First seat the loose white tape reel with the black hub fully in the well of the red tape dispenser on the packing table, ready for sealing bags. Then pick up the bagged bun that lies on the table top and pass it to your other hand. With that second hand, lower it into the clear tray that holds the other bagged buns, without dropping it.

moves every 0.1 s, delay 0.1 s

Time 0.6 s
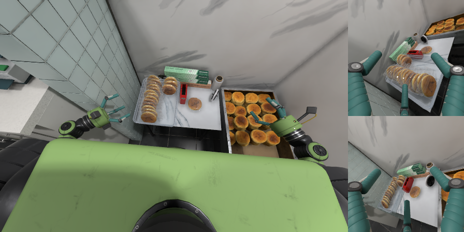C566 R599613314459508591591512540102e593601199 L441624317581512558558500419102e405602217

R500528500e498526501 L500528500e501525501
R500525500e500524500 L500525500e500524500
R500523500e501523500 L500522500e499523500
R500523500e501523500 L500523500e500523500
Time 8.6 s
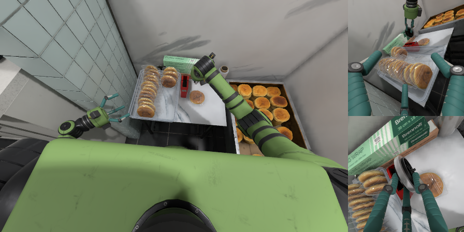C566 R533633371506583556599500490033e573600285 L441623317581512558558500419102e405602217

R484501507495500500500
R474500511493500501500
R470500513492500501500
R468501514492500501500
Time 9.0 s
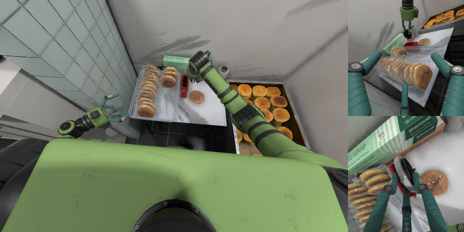C566 R527634374505586550599500489033e567597289 L441623317581512558558500419102e405602217

R471503512492500501500 L500500500
R480507508
R491511504498500500500
R498515501
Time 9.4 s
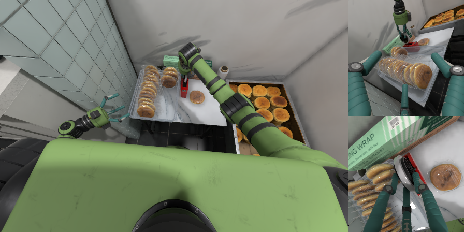C566 R517636378505591542599500489033e555591296 L442623317581512558558500419102e405602217

R500517500
R500519500
R500519500
R500519499
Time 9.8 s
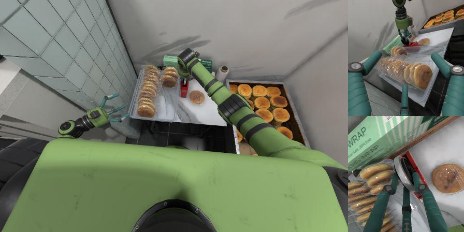C566 R517642378505591542599500489033e553591296 L441623317581512558558500419102e405602217

R500517499
R500511500
hold
hold
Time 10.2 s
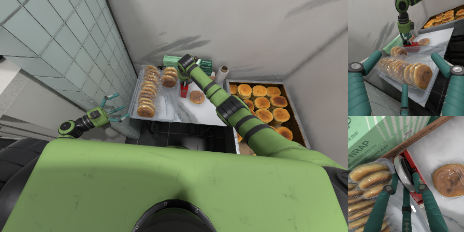C566 R517648378505591542599500489033e552593295 L441623317581512558558500419102e405602217

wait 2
R500500500
R500502500
R500503500
R500505499
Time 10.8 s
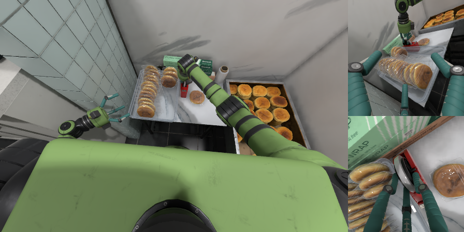C566 R517648378505591542599500489033e552593295 L441623317581512558558500419102e405602217

R500505499
R500505499
R500505499
R500505499
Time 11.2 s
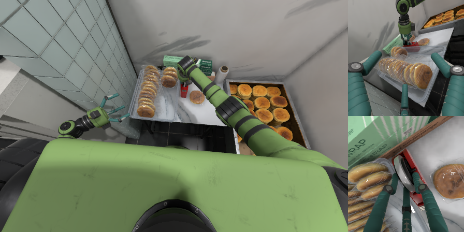C566 R517650378505590543599500490033e551593294 L441623317581512558558500419102e405602217

R500505499
R500500500500500500500
hold
hold
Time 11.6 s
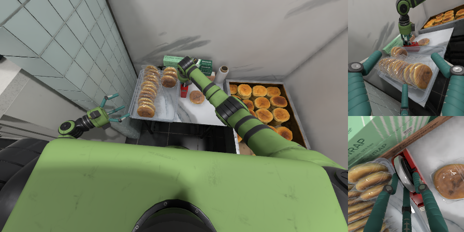C566 R517650378505590543599500490033e551593295 L441623317581512558558500419102e405602217

hold
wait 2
R500500500499500500513
hold
hold
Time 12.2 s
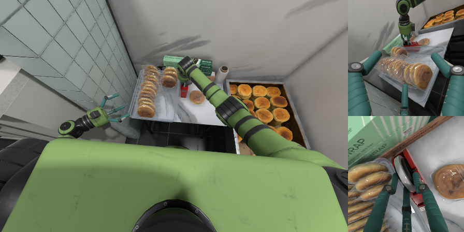C566 R517650378505590542599500490038e551593295 L441623317581512558558500419102e405602217

hold
hold
R500495498
R500486496
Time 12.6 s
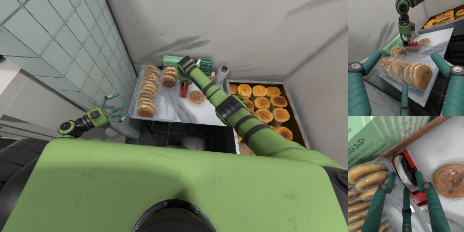C566 R517650378505591542599500490046e551593295 L441623317581512558558500419102e405602217

R501473493502500501500
R504465490503499502496
R511471487507497505500
R519485486511496508494
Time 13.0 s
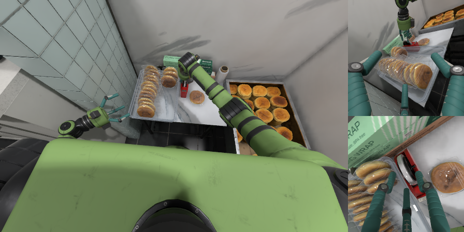C566 R517641375503590544599501490046e556594294 L441623317581511558558500419102e405602217

R526499485513494510500
R527507485514494512500
R527513484513493513500
R526520483511492514496
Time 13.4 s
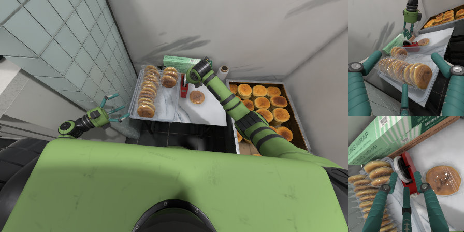C566 R525638370490582557599514498040e573602282 L441623317581511558558500419102e405602217

R525523485509492515500
R523524486508493514500
R519520489506494512500
R514516491504496509500e516500481
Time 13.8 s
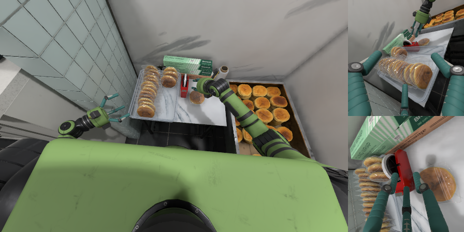C566 R534646364470570565594532510036e588606267 L441623317581512558558500419102e405602217

R508509495503497505500
R503505497501499502500
hold
hold
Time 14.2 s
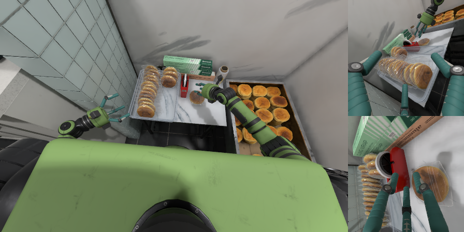C566 R538651361461564566591539516036e592606262 L441623317581512558558500419102e405602217

hold
R501509501
R502519501
R503527501
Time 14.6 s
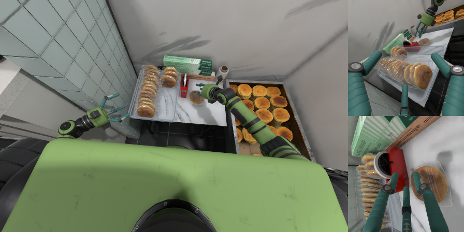C566 R539653362462565566591539515036e592606262 L441623317581512558558500419102e405602217

R503528500
R501523498e498500503
R500517494e501499500
R500510486500500500497
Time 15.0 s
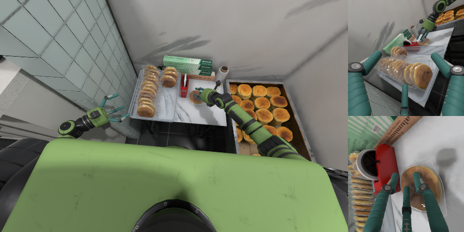C566 R539662362461564566591539515036e591606263 L441623317581512558558500419102e405602217

R499507477 L501500500500500500497
R499505472 L505500499503502501500
R499504470 L510501496506504503495
R499504469 L517501494511506505500
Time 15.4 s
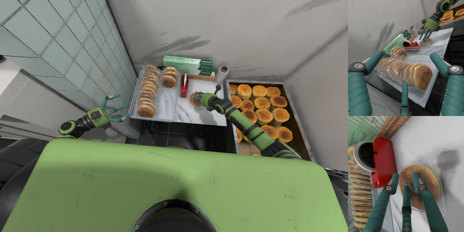C566 R539663354461564567591539516032e593607258 L443623317582511557557502418097e406602217

R499504469 L523501492514507506500
R499504470 L527502491516509507500
R498504470 L529503490517510507497
R498504470e502503473 L529502489518510508500
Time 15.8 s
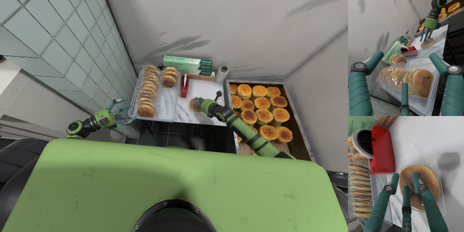C566 R539663344461564567591539516032e595608249 L451624314586508550548522415095e409605217

R499504469 L529502489518510508500
R499504470 L528502490517510508500
R499504470 L529503492517510507496
R498504470 L529503493517510507500
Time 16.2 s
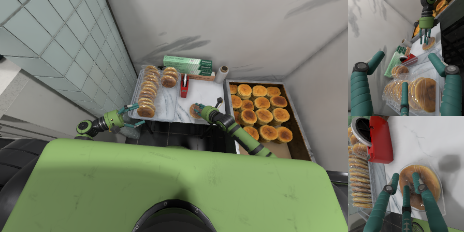C566 R538663333461564567591539516032e596609240 L462625310591507540533546417091e413608218

R499504470 L529503493517510508500
R499504472 L529502494517510508500
R500502476 L529502495518510508497
R500494484 L529503497518510508500
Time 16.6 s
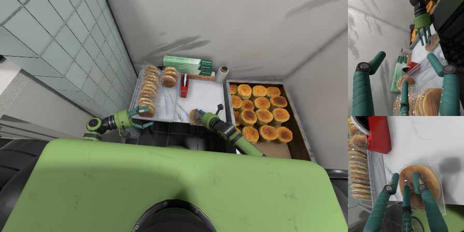C566 R537663323461564567591539516032e597608231 L473626308595508530517566427088e416610221

R500485491499500499507e503497491 L529503498518510508500
R501478492501499495500e502497490 L529503499517510508500
R501475490504497490512 L529503500517510507496
R501481486507496485500 L528503500517510507500
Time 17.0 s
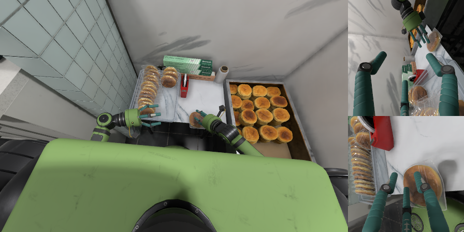C566 R537657319463565567592535517043e598607226 L484627307597512519501583443084e418613226

R501491484508496483507 L528504500517510508500
R501497482509496482500 L529504500517510508500
R501499481509496482507 L529503501518510508497
R501499481509496482500 L529503501518509508500
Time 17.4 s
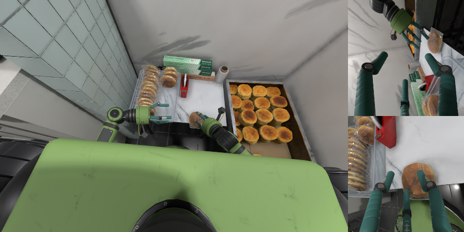C566 R538653313474565572596512525057e597607219 L496628307598518509486592464081e421616233

R500499482508496482506 L528503501517509508500
R500498482508496482500 L527503500516509507500
R500498482508496482507e485499474 L525503501515509506500
R501499482509496482500 L519503500512507505500
